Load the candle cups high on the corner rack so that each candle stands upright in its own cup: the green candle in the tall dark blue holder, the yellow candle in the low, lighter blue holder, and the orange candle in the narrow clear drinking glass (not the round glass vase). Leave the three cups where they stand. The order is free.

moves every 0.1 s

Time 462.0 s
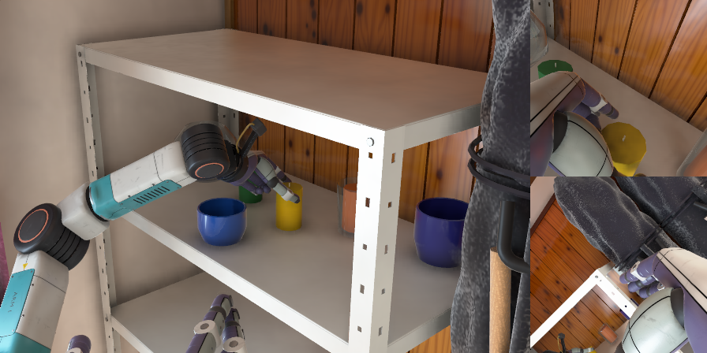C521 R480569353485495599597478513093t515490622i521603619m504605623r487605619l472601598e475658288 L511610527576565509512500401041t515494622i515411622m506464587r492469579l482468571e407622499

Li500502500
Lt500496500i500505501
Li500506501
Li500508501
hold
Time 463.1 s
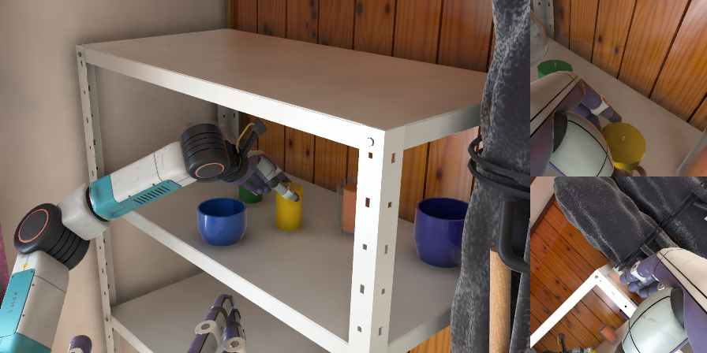C521 R480569353486495599597478513093t515490622i521603619m504605623r487605619l472601598e475658288 L511610527576565509512500401030t516486622i516418623m506464587r492469579l482468571e407622499

hold
R498499500 Lt500499500i499500500
L499500500t500495499i500506500m500500498r500500497l501500499
L500500500t500490498i500512500m501502496r500501496l501501496
Lt500487497i501514500m501502496r500501496l502501496
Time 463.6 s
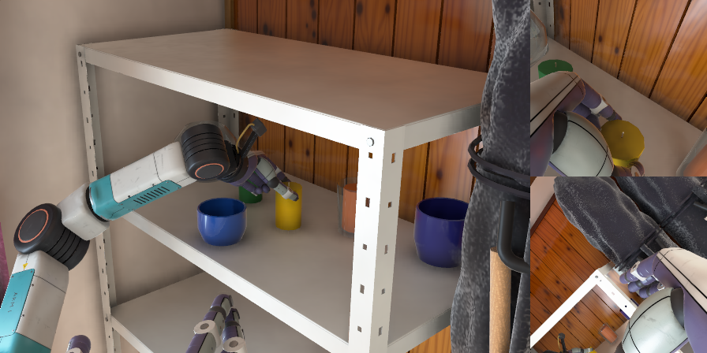C521 R480569353485495599597478513093t515490622i521603619m504605623r487605619l472601598e475658288 L511610527576565509512500401024t515482622i515421623m506465584r492469576l482469568e407622499

Lm500502496r500501496l502501496
Lt501487497i501513499m500502496r500501496l502500496
R499500500 Li501512499m500501496r500501496l501501496
Lm500501496r500501496l501501496
Lm500501496r500501496l500501496
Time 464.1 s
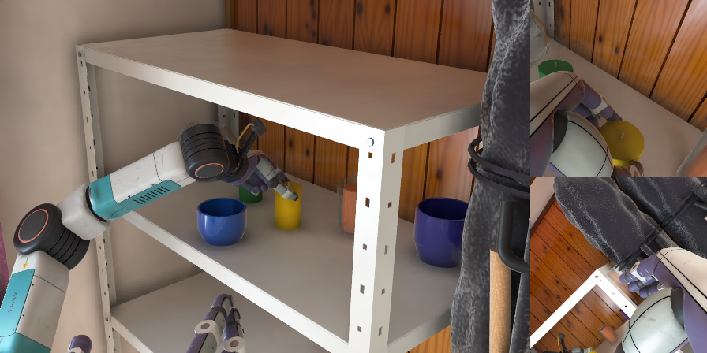C521 R480569353485495599597478513093t515490622i521603619m504605623r487605619l472601598e475658288 L511610527576565509512500401022t515481621i515423623m507467578r492471571l484470561e407622499

Lm500501496r500501496
Lm500501496r500501496
L499499500501500500500m500501496r500501496l500499499
L498496499503501501500
L496492498506501503500m500500497r500500497l501499499
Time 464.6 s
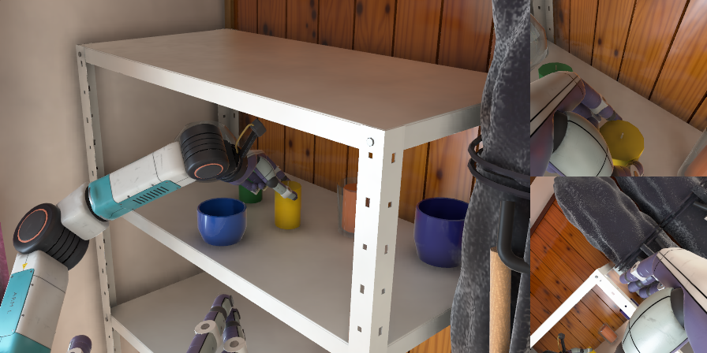C521 R480569353485495599597478513093t515490622i521603619m504605623r487605619l472601598e475658288 L510609527575565511512503401021t515481621i515422623m507469572r492472566l483470558e406622499

L492487498510502505500
L489483497512502506500
L484479497514502507500
L478476496516503507500m500499499r499499498
L470474493515503507500e478493494
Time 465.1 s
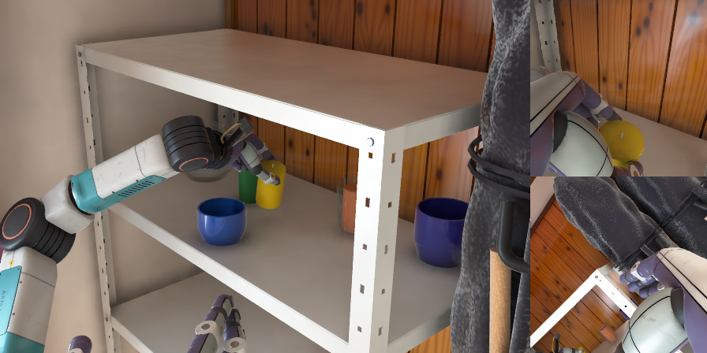C521 R480569353485495599597478513093t515490622i521603619m504605623r487605619l472601598e475658288 L501599526567569525505529405021t515481621i515422623m507468570r492472565l484469557e402618497

L462473489514502506500e473494493
L457476485509500505500
L454480482502499504500
L454485479496496503500
L455490478491494501500
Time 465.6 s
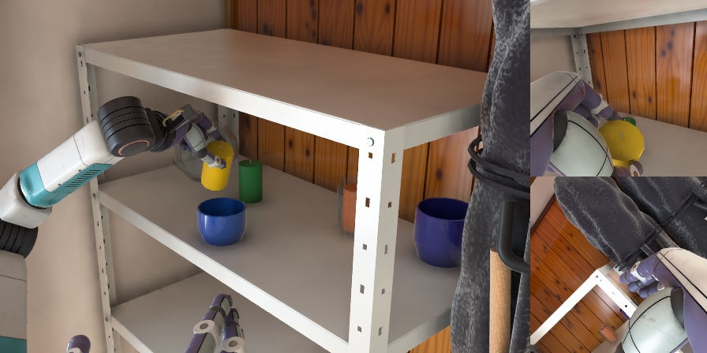C521 R480569353485495599597478513093t515490622i521603619m504605623r487605619l472601598e475658288 L477588517561572531505536407022t515481621i515422623m507467570r492471565l483469557e387616492

L459496478487492498500t502487497r500500498
L464500479486491496500
L473504483487492496500
L481506487489493495500
L489507491491495495500
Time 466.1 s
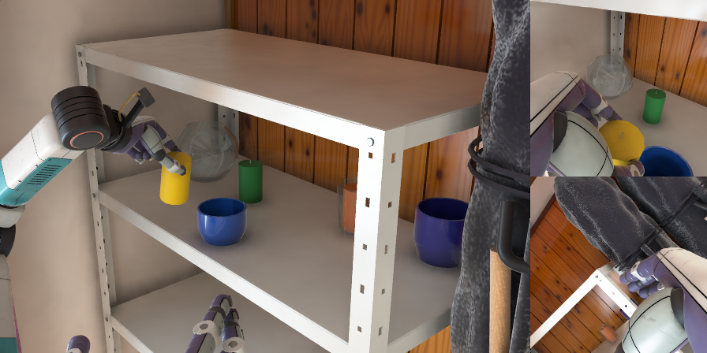C521 R480569353485495599597478513093t515490622i521603619m504605623r487605619l472601598e475658288 L462589508564573524520515403021t516481621i515422623m507467570r492471565l483469557e379615489

L494505495493496496500
L497503498496498498500
hold
L498499500499500500500
hold
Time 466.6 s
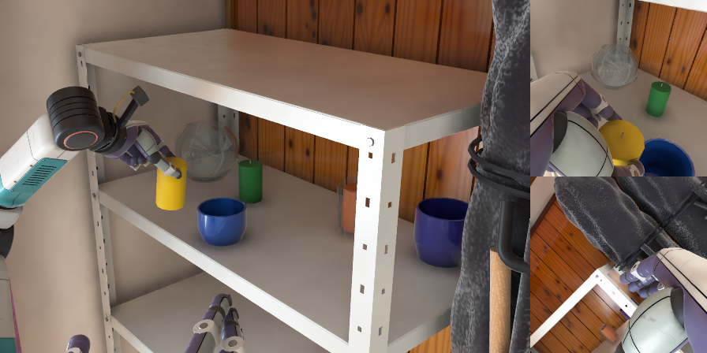C521 R480569354485495599597478513093t515490622i521603619m504605623r487605619l472601598e475658288 L460591506566572521524507403021t516481621i515422623m507467570r492471565l483469557e378616490

hold
L502500499
hold
L505499502500500499500t502490499i500508500
L513500507499500497500t502493499i500506500
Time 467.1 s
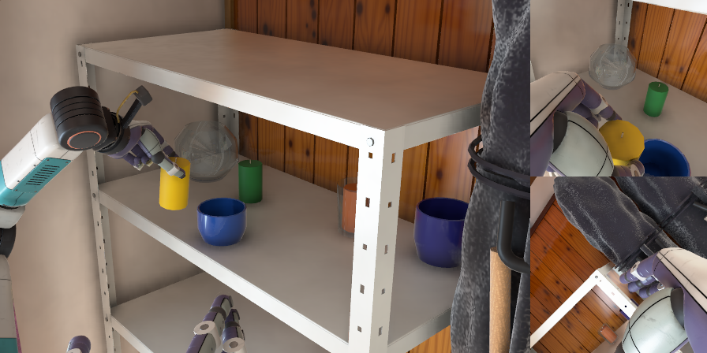C521 R480569353486495599597478513093t515490622i521603619m504605623r487605619l472601598e475658288 L462591507567572521524507403022t516481622i515421623m507467570r492471565l483469557e379616490

L522501511499501495500t501494499i500505500
L528502513498501494500t500495499i500505500l500500501
L528503513498500494500t500496499i500504500m500500502
L524503511499500495500i500503500r499499499l500500502
L518506508499501496500m500500503r499499500l501500503e507503504
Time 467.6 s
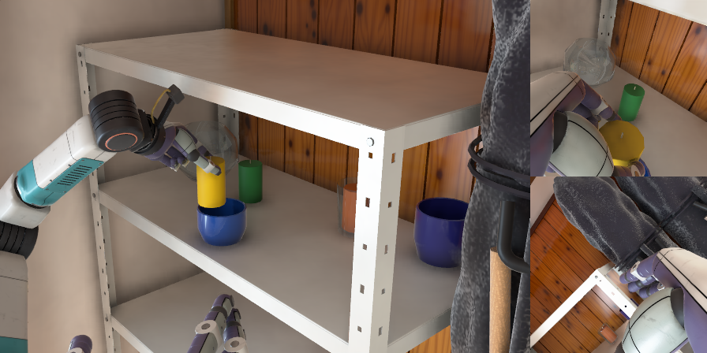C521 R480569353486495599597478513093t515490622i521603619m504605623r487605619l472601598e475658288 L477592513573566518523501403023t516482622i515421623m507468571r492471565l483469557e387617493

L512510505m500500503r500499501
L507516503m500500503r500500501l501500503
L504521502499500502500r500500501l501500503
L502523501499500504500t500497500m500499502
L501522500499500504500
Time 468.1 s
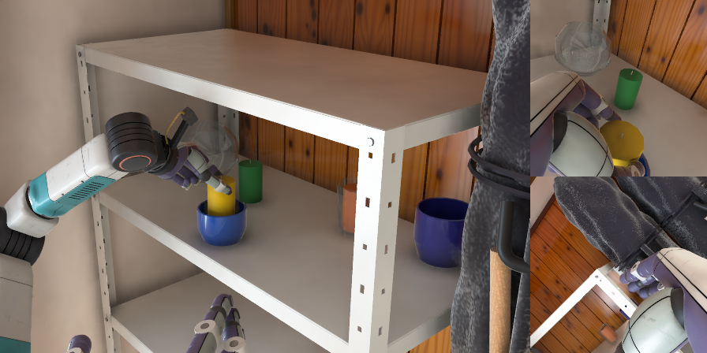C521 R480569353485495599597478513093t515490622i521603619m504605623r487605619l472601598e475658288 L480602515572567517522500403023t516482621i515421623m507467575r492471568l483470560e388621497

L500519499499500504500i501503500l500499502
L500515500499500503500m500500501r499500500
L500509500t501496500
L500503500500500501500
Lt500495500i500504500r500500499
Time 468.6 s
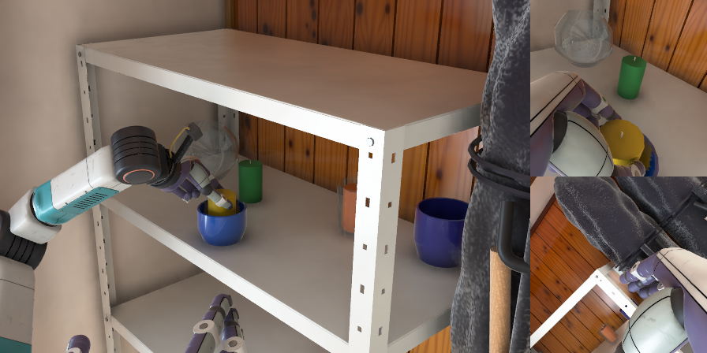C521 R480569353485495599597478513093t515490622i521603619m504605623r487605619l472601598e475658288 L480609515569570516522500403023t516482622i515421623m507467576r492471569l482469561e388624499

hold
L500501500
hold
hold
Lt500498500i500502500
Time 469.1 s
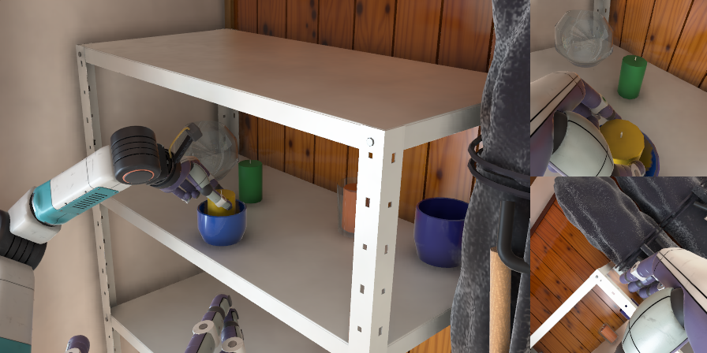C521 R480569353485495599597478513093t515490622i521603619m504605623r487605619l472601598e475658288 L480609515569570516522500403023t516481622i515421623m507467576r492471569l482469561e388624499

Lt500500499i500499500r499500500l500500499
Lt500501500r499500500l500500499
Li500499500r501500500l500500501
Lt500501500i500499500r501500500l500500501
R498499500 Lt500502500i500499500
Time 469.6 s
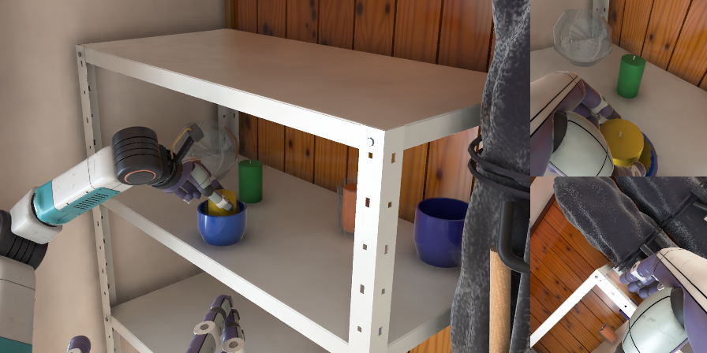C521 R480569353486495599597478513093t515490622i521603619m504605623r487605619l472601598e474658288 L481609515569571516522500402025t516483622i515419623m507467576r492470569l482469561e388625499

L499499500t500505500i500495500m500500501
Lt500510500i500492499m500499505r499499503l500499502
Lm500498508r499499506
Lt499506500i500497500m500497508r499499507l501500506
L498499500r500499505l500500507
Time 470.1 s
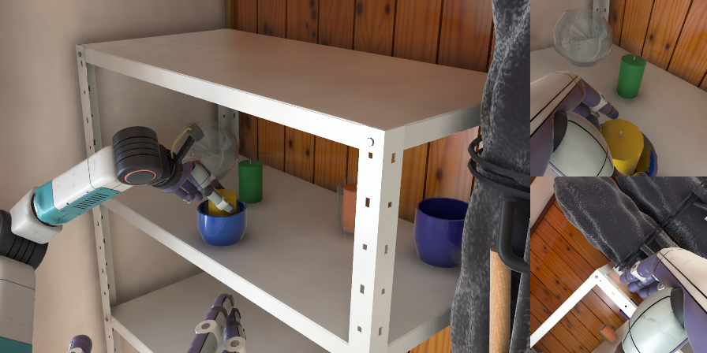C521 R480569353485495599597478513093t515490622i521603619m504605623r487605619l472601598e475658288 L481609515569570516522500403040t516493622i515411622m507465584r491469576l482469566e389624499

Lm499499503r500499503l500499506
Ll500499502
Ll500499502
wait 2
L498491497502499500500
L497482497504498499500
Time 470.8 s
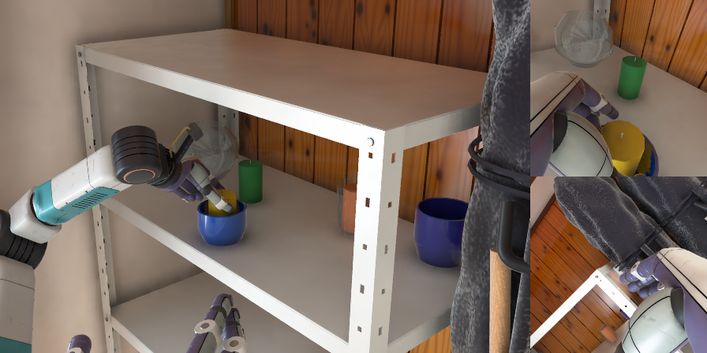C521 R480569354485495599597478513093t515490622i521603619m504605623r487605619l472601598e475658288 L480608515569570517523501403041t515494622i515411622m506464586r491468578l482468570e388623498

L497478505508497496500
L499478517510496494500
L503488534507495494500
L507500546504495494500
L509507546501496495500
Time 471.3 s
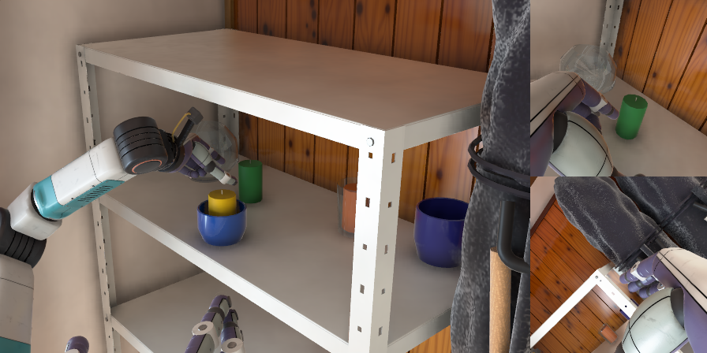C521 R480569353486495599597478513093t515490622i521603619m504605623r487605619l472601598e475658288 L481600528573561531531511406041t515494622i515411622m506464586r491468578l482468570e389624498

L508508539498497497500e507509507
L505507531497497498500
L503504524498498498500
L502503513499499499500
hold
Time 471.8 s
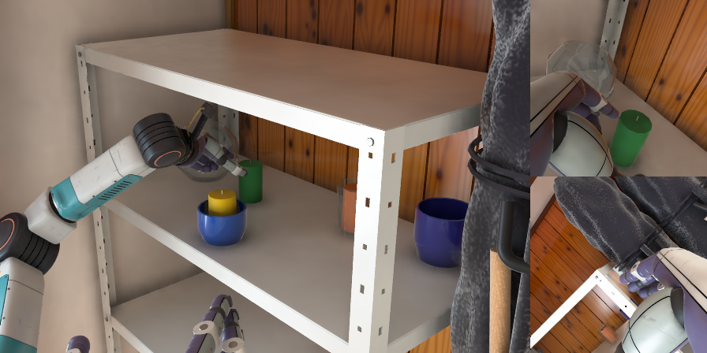C521 R480569353485495599597478513093t515490622i521603619m504605623r487605619l472601598e475658288 L484603543574559532535506406041t515494622i515411622m506464586r491468578l482468570e393627501

L499500500
hold
hold
hold
L500502512498500499500
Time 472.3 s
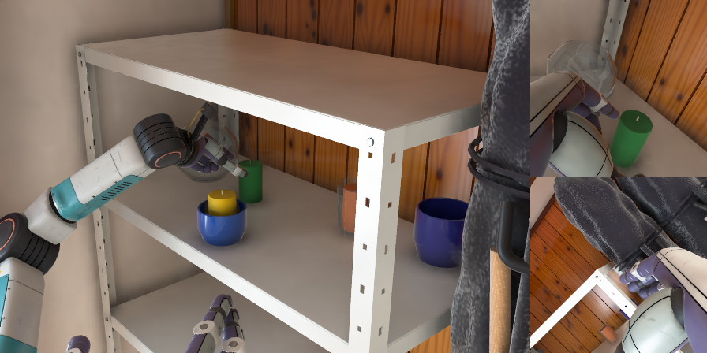C521 R480569353485495599597478513093t515490622i521603619m504605623r487605619l472601598e475658288 L484603544574559532535506407041t515494622i515411622m506464586r491468578l482468570e392627501

L500506524497499498500
L499511530497500497500
L499513531497501496500
L506512524
L513508514500500498500
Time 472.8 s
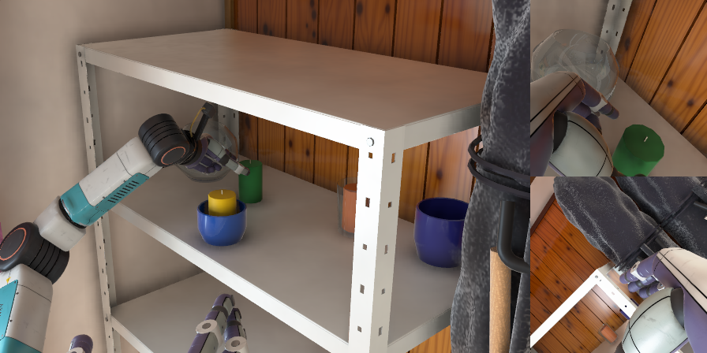C521 R480569354485495599597478513093t515490622i521603619m504605623r487605619l472601598e475658288 L485608558577557528535499406041t515494622i515411622m506464586r491468578l482468570e395634505

L516505506
L516502501
L510501500
hold
Lm500499501
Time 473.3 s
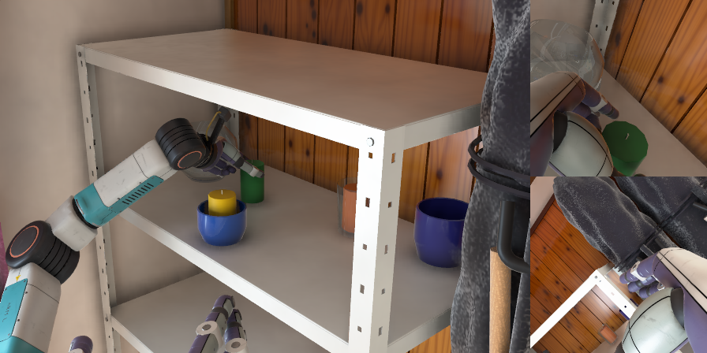C521 R480569353486495599597478513093t515490622i521603619m504605623r487605619l472601598e475658288 L492610560578556529535499406041t515494622i515411622m506464586r491468578l482468570e399633505

hold
L499500500
L499500500
Lt500498500i500503501
Lt500496500i500505501
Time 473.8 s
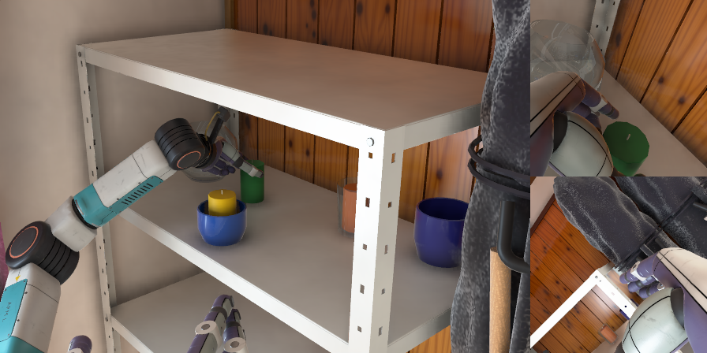C521 R480569353486495599597478513093t515490622i521603619m504605623r487605619l472601598e475658288 L491610560578556529535500406041t515493622i515412622m506463587r491468578l482468570e399634505

hold
Li499505500
Li499505500
Lt500499500i500505500
Lt500498500i500505500
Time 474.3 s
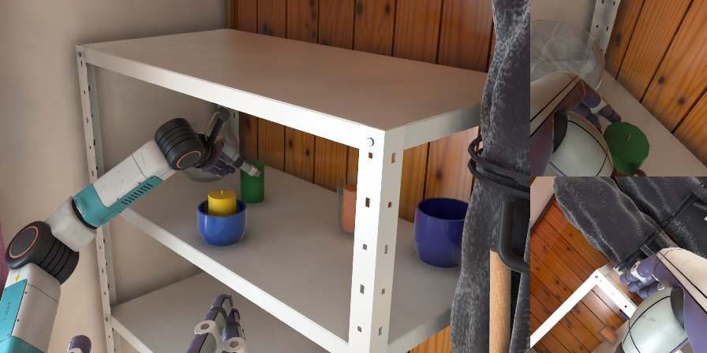C521 R480569353485495599597478513093t515490622i521603619m504605623r487605619l472601598e475658288 L491610560578556529535500406033t515489622i515420623m506463587r491468578l482468570e399634505

Lt500497500i500506500
Lt500496500i500505500
Lt500496500i500505500
Lt500498499i500502500
Lt501493498i501508499m500501497r500501498l501500499
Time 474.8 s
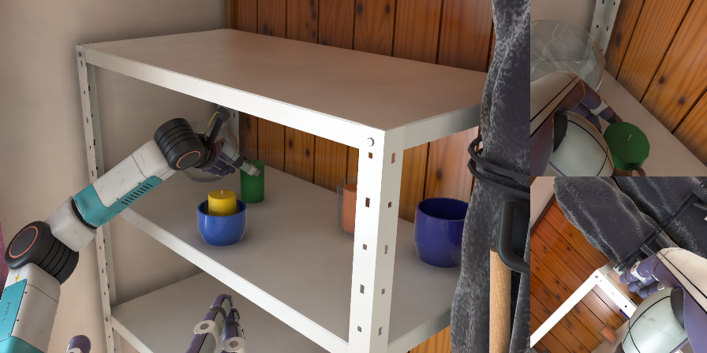C521 R480569353485495599597478513093t515490622i521603619m504605623r487605619l472601598e475658288 L491610560578556529535500406028t515487622i515425623m506463587r491468578l482468570e399634505

Lt501486497i501514498m501502496r500501496l501501496
Lt501485498i501515498m501502496l502501496
Lt501485498i502516498m500502496r500501496l502501496
Lm500502496r500501496l501500496
Lt501484497m500502496r500501496l501501496
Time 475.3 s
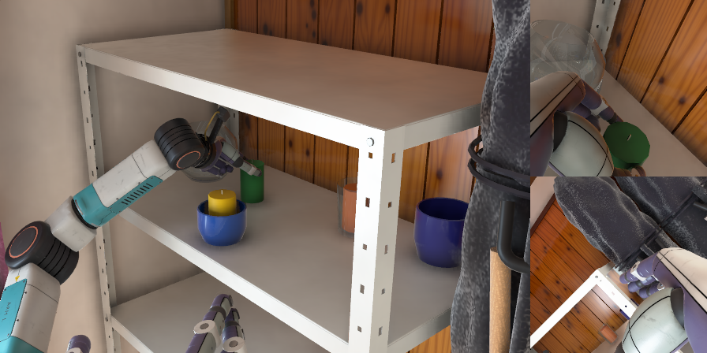C521 R480569353485495599597478513093t515490622i521603619m504605623r487605619l472601598e475658288 L491610560578556529535500406024t515486622i516427623m507466581r491470573l483469563e399634505

Li501515498m500501496r500501496l501501496
Lm500501496r500501496l501500496
L498496499501502499500m500501496r500501496l500500497
L494491499502504498500m500501496r500501496l500500498e493502500
L493485495503507496500t502485497m500501496r500500496l500500498
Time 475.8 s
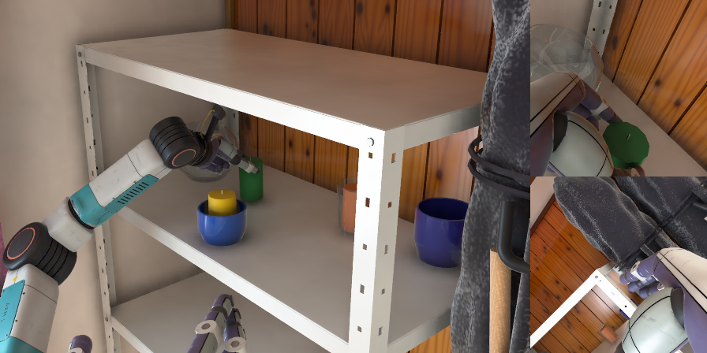C521 R480569353485495599597478513093t515490622i521603619m504605623r487605619l472601598e475658288 L490608559580554526531501405023t514485622i515426623m507468575r492472568l483470558e398634505

L495481490504510494500
L502480484505512493500m500500497r500500496
L511481478505514493500
L519481472505515493500
L525482468506515493500m500499498
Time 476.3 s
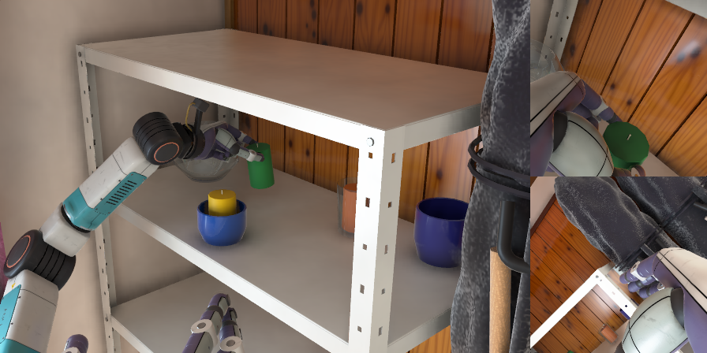C521 R480569353486495599597478513093t515490622i521603619m504605623r487605619l472601598e474658288 L496597547591541509506507400023t515485622i515426623m507468571r492472565l483469556e397638506

L529484465506514493500
L531484465505514493500
L532484465504514495500
L532484466504513496500
L534485465504513497500
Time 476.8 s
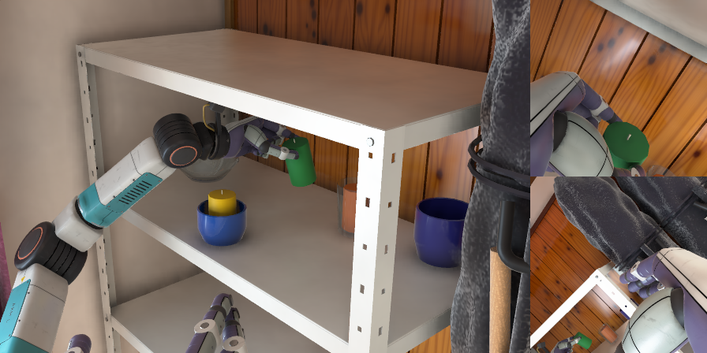C521 R480569353485495599597478513093t515490622i521603619m504605623r487605619l472601598e475658288 L514588527594533488482517403024t515485622i515426623m507467570r492472565l483469556e403634505

L534485466503512498500
L531487469502510498500
L528491472502509499500
L525495477502508500500
L522497483501506500500
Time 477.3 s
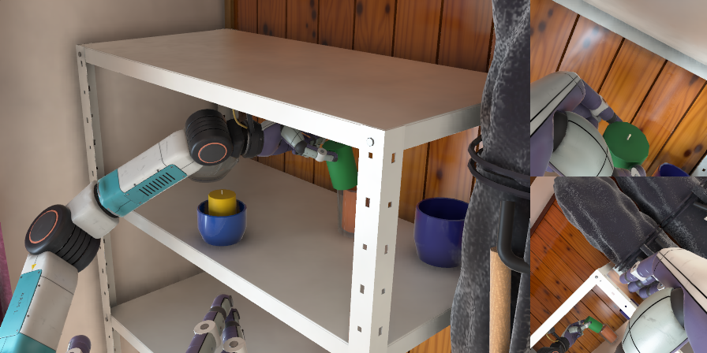C521 R480569353486495599597478513093t515490622i521603619m504605623r487605619l472601598e475658288 L531584511591533473465521409024t515485622i515426623m507467570r492472565l483469556e411623500

L515498489
L506498495500501499500
hold
hold
hold
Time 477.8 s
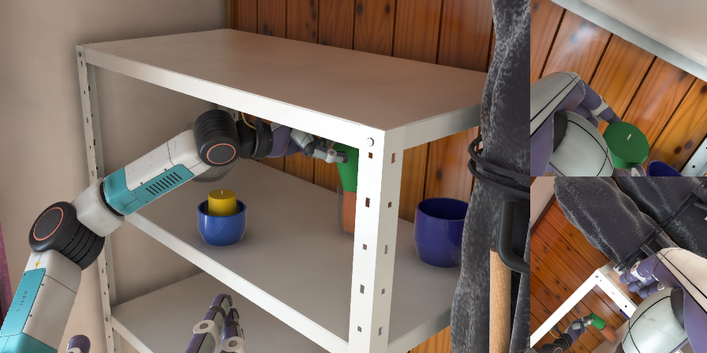C521 R480569353485495599597478513093t515490622i521603619m504605623r487605619l472601598e475658288 L534583509590532472464521409024t515485622i515426623m507467570r492472565l483469556e414621498

hold
L511499495501502501500t501487498i502515498
L524499491501503501500t500489498i501512498
L535499487501503501500t500491499i501510499
L542500484502504501500t500492499i501509499
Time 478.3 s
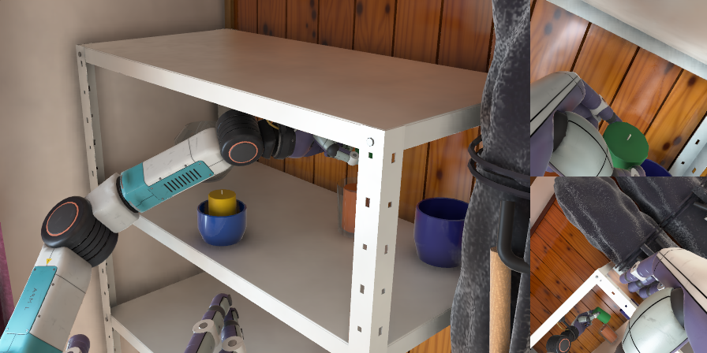C521 R480569353486495599597478513093t515490622i521603619m504605623r487605619l472601598e475658288 L546583505588534468459522411024t514485622i515426623m507467570r492472565l483469556e421617494

L544500483502504501500t501493499i501508499m500500501r500499498l500500502
L542499485501503500500t501494499i501507499m500500502r500499499
L537499486500503500500m500500503l501500503
L531500488500502500500m500500503r500499501l501500503
L525502489500501500500t501495499i501506500m500500503l501500503
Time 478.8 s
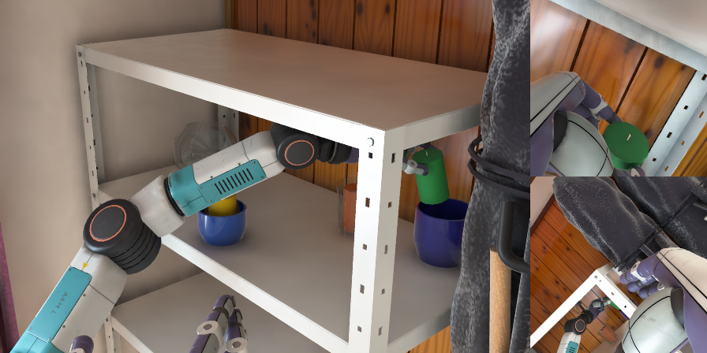C521 R481569353485495599597478513093t515490622i521603619m504605623r487605619l472601598e475658288 L567584497586537464454522414024t514486622i515425623m507467573r492471566l483469558e442613483

L518504491499501501500r499500501l500500503
L511509495499500503500m500499502l500500503
L508514497500499505500
L508517498500499507500m500500502
L507517500500499509500m500500501r500500499
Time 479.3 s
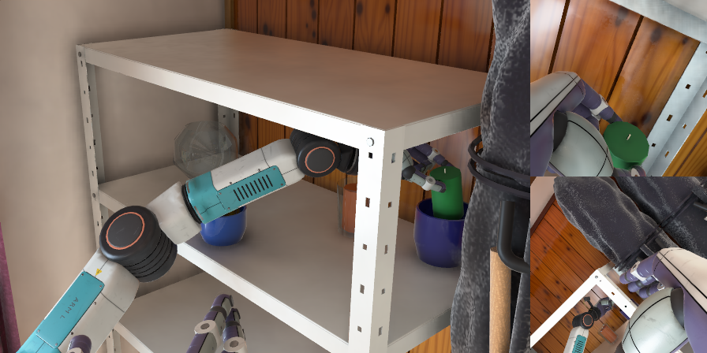C521 R480569353486495599597478513093t515490622i521603619m504605623r487605619l472601598e475658288 L573592495582544464453517414025t515485622i515425623m507467576r492471568l483470560e449614478

L505516500500499510500m500500501l501499502
L504514500500498509500
L502511501501499508500
L501508502501499506500
L500504501
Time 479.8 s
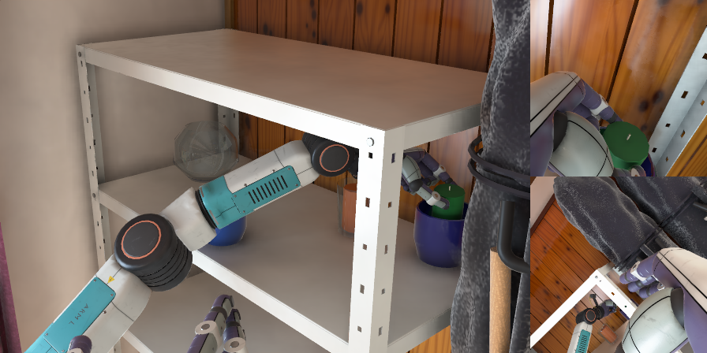C521 R480569353486495599597478513093t515490622i521603619m504605623r487605619l472601598e475658288 L575599495576556466452511413025t515485622i515425623m507467576r492471569l483469561e456615473

L499501500
hold
hold
hold
hold
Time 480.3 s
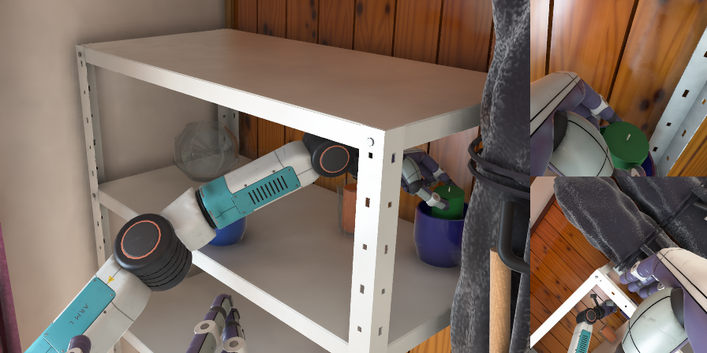C521 R480569353485495599597478513093t515490622i521603619m504605623r487605619l472601598e475658288 L575599495576556466452511413025t515485622i515425623m507467576r492471569l483469561e456615473

Lt500498500i500503500r500500499l500500501
Lt501500500i500501500r500500499l500500499
Lt500501500i500499500r500500499l501500500
Lr499500500l501500500
Lt500501500i500499500r500500501l500500501
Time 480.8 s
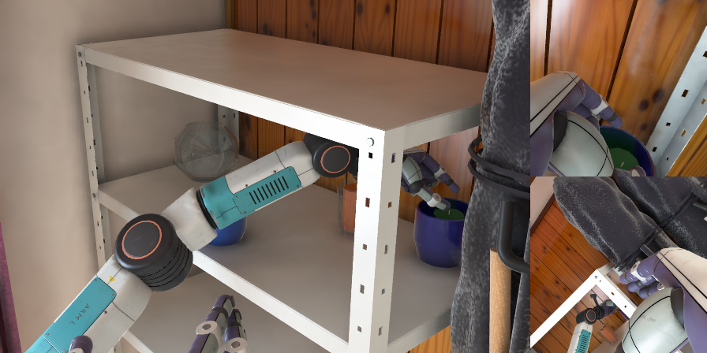C521 R480569353486495599597478513093t515490622i521603619m504605623r487605619l472601598e475658288 L575599495576556466452511413026t515486622i515424623m507467576r492471569l483469560e456615473

R498499500 Lt500503500i500494500m500499503r500499503l500500502
L499500500t500506500i500491500m500498505l500500502
Lt500509500i500489499m500497505r500499503l500500506
Lt500506500m499498504r500499503
Lt500502500m499499506r500499503l500500505
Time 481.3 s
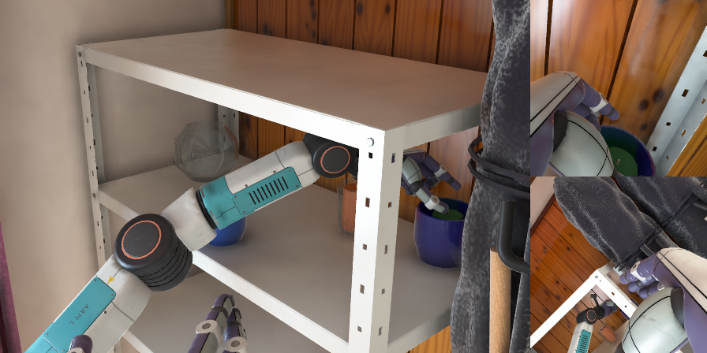C521 R480569353485495599597478513093t515490622i521603619m504605623r487605619l472601598e475658288 L575599495576556466453511413043t515495622i515412622m506464582r492469574l482469566e456615473

L498499500t500499500r499499503l500499504
hold
R499500500 L499496500500501499500r500500502
L498491501501501496500l500499502
L490486499503500494500
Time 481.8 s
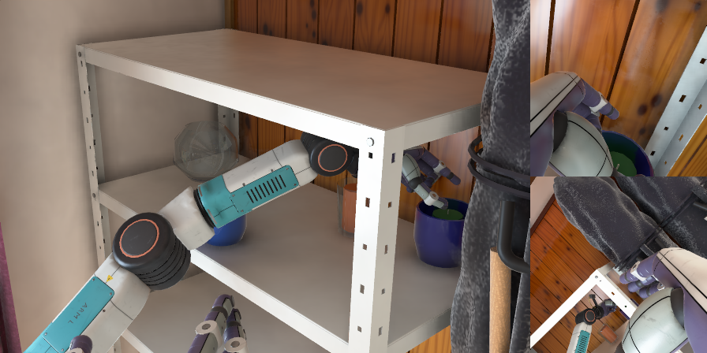C521 R480569353485495599597478513093t515490622i521603619m504605623r487605619l472601598e475658288 L575597496577553466452514413042t515494622i515411622m506464586r492468578l482468570e455615473

L479481496506501493500r500500501
L467484491507501495500
L458494485506500499500
L455503481504500502500e450490518
L455508480503500503500
